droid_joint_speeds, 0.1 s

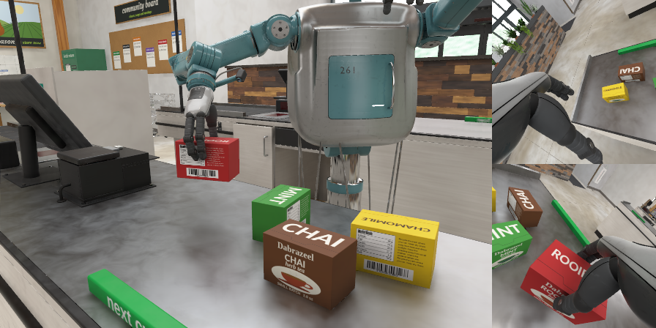R joints 9 71 -9 109 53 -62 46, 456 -447 157, 4 13 -99, 95 -32 0, 63, tips 15 9 124, 21 88 125, 4 88 125. L joints 112 1 -75 81 -109 101 -105, 469 -56 440, 0 0 -100, -100 0 0, 96, tips 15 12 123, 21 -106 124, 4 -106 125. Torso joints 457. Camera 1228 -390 317, -97 3 -25, 4 100 -3

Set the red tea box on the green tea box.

[0.54, -0.21, -0.32, -0.22, 0.41, -0.04, -0.93, 0.49, 0.000, 0.000, 0.000, 0.000, 0.000, 0.000, 0.000, 0.000, 0.000, 0.00, 0.00, 0.00, 0.00, 0.00, 0.00, 0.00, 0.00, 0.000, 0.000, 0.000, 0.000, 0.000, 0.000, 0.000, 0.000, 0.000, 0.000]
